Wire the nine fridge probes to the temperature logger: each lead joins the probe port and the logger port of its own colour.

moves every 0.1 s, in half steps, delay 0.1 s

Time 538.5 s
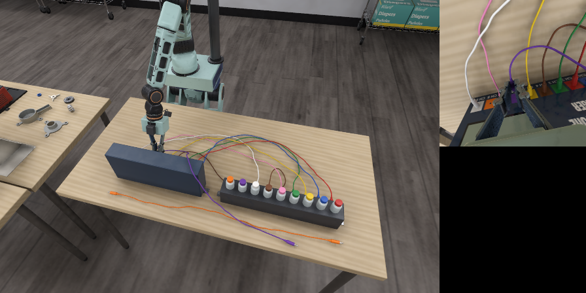C549 R430716430492596472596500474010e465580495

hold
hold
hold
hold
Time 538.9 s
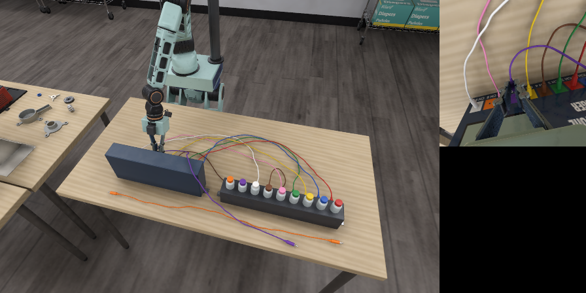C549 R430716430492596472596500474010e465580495

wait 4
R497498497502500501500
R496498492
R494500486
R494500479
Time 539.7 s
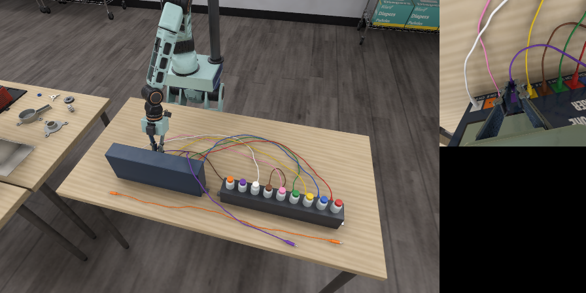C549 R429716429492596473596500474010e466581494

R495500482
R498500487
R497500491
R497498491
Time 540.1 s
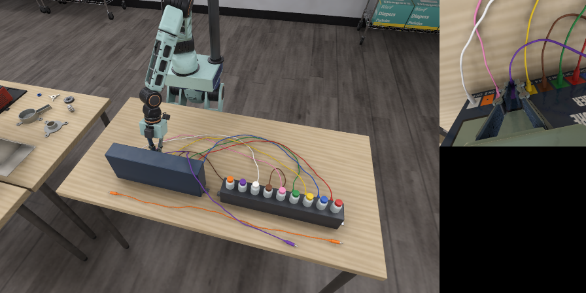C549 R428716425492596473596500474010e466583492

hold
hold
hold
R496500486
